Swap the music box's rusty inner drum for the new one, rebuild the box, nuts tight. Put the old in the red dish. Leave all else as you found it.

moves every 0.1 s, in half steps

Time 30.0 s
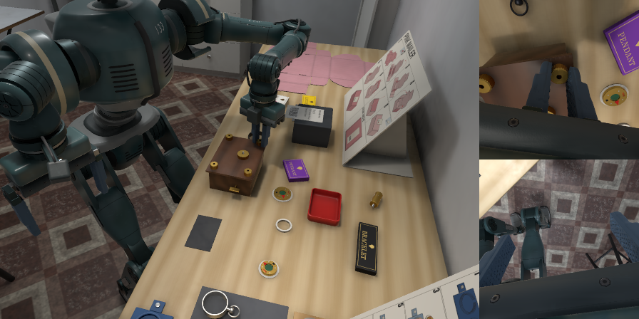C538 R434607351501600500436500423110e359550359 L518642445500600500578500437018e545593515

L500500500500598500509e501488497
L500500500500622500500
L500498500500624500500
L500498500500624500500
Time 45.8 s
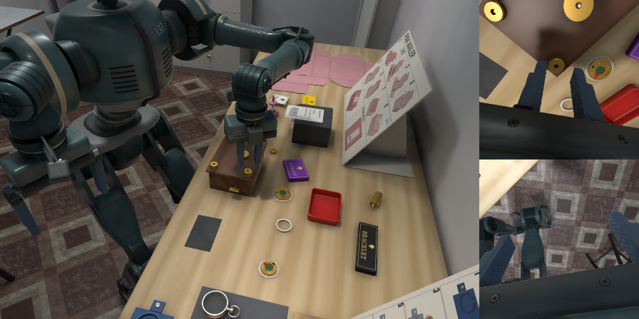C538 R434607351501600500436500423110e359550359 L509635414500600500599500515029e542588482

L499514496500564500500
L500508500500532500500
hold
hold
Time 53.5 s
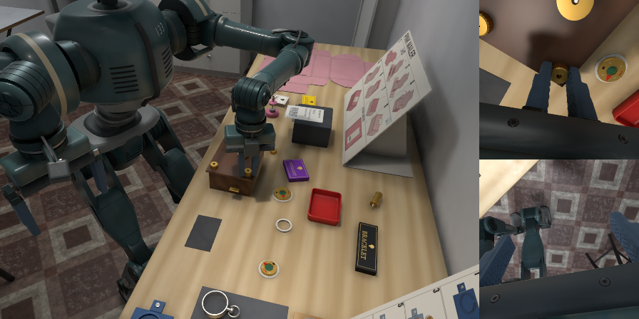C538 R434607351501600500436500423110e359550359 L509642414500600500598500521018e541590482

L500500500502378499500
L500500500502376499500
L500500500500376500500
L500500500500376500500
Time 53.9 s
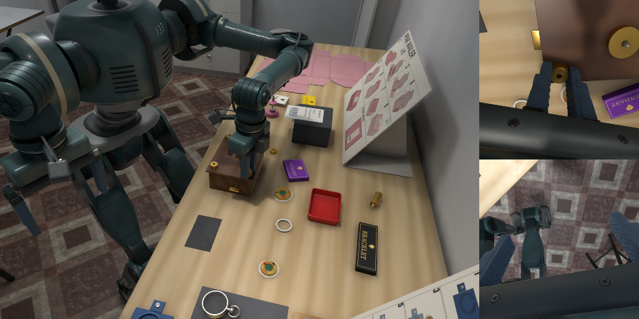C538 R434607351501600500436500423110e359550359 L509642414500600500556500583018e541591482

L500500500500376500500
L500500500500376500500
L500500500500376500500
L500500500500376500500e500500500
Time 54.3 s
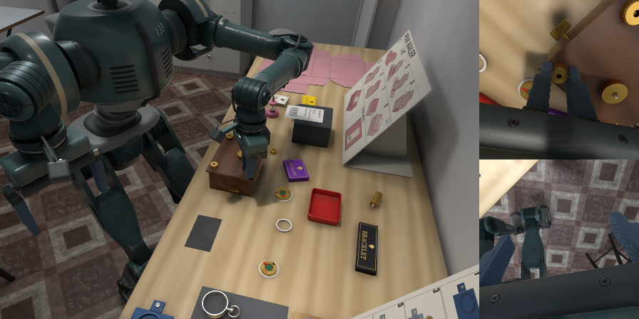C538 R434607351501600500436500423110e359550359 L509642414500600500460500592018e541592482

L500500500500376500500
L500500500500376500500
L500500500500378500500
L500500500500378500500
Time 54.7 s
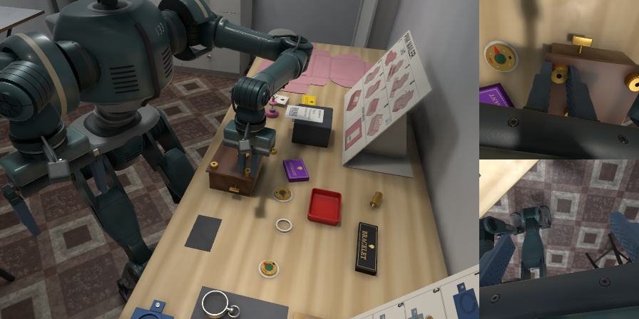C538 R434607351501600500436500423110e359550359 L509642414500600500407500538018e541593482

L500500500500376500500
L500500500500376500500
L500500500500376500500
L500500500500376500500
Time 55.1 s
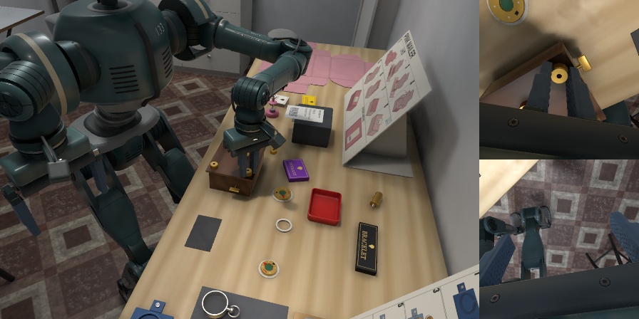C538 R434607351501600500436500423110e359550359 L508642414500600500412500452018e541595482

L500500500500376500500
L500500500500376500500
L502500499501376502500
L502500499501376502500
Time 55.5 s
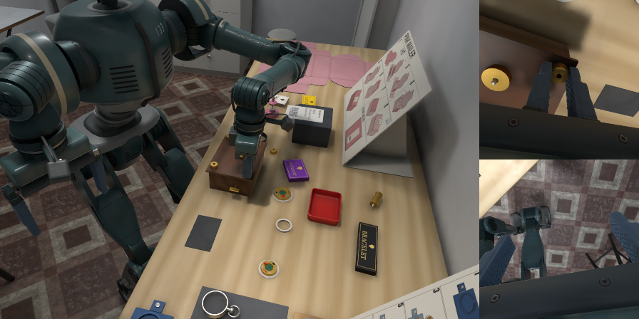C538 R434607351501600500436500423110e359550359 L508642414500600500493500400018e540597482

L502500499500376500500
L500500500500376500500
L500500500500384500500
L500500500502426499500
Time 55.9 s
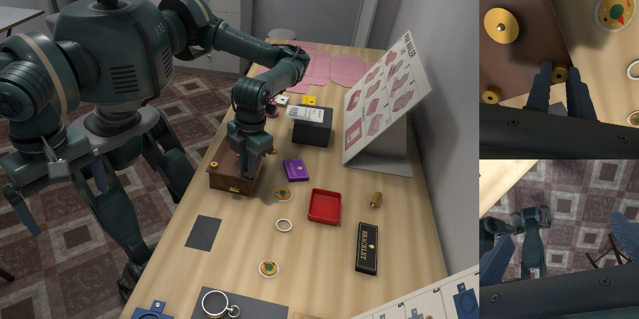C538 R434607351501600500436500423110e359550359 L508642414500600500569500427018e540600482

hold
L500500500500494500500
hold
L500500500500500500500
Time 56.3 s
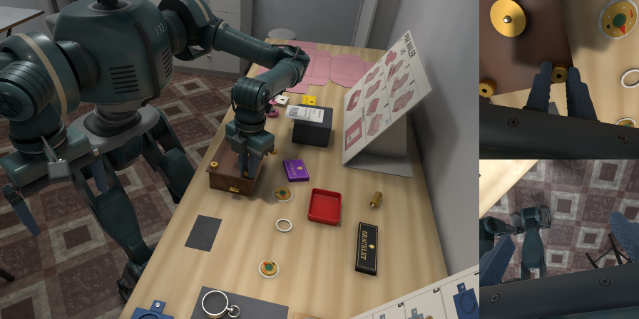C538 R434607351501600500436500423110e359550359 L508642414500600500573500432018e539600481

L500500500500510500510
L500500500500550500509
L500500500500594500500
L500500500500618500500
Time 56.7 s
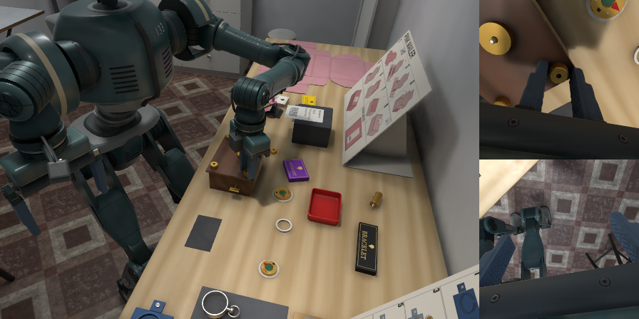C538 R434607351501600500436500423110e359550359 L508642414500600500536500407027e540599481

L500500500500622500500
L500500500500624500500
L500500500500624500500
L500500500500624500500
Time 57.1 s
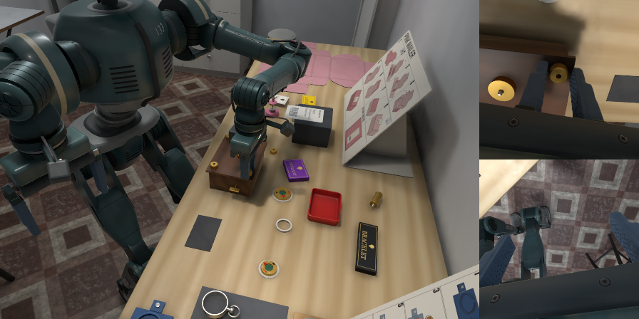C538 R434607351501600500436500423110e359550359 L508642414500600500451500413027e540597482

L500500500500624500500
L500500500500624500500
L500500500500624500500
L500500500500622500500
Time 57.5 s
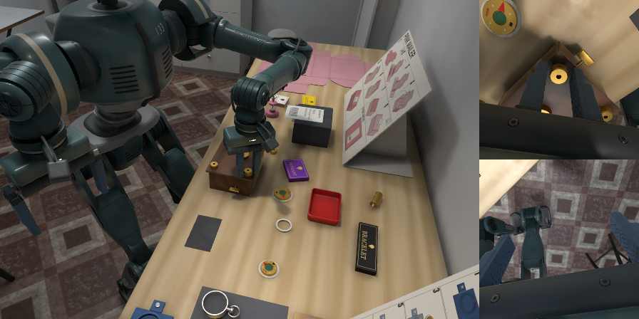C538 R434607351501600500436500423110e359550359 L509642414500600500404500473027e541595482

L500500500500622500500
L500500500500624500500
L500498500500624500500
L500500500501624502500
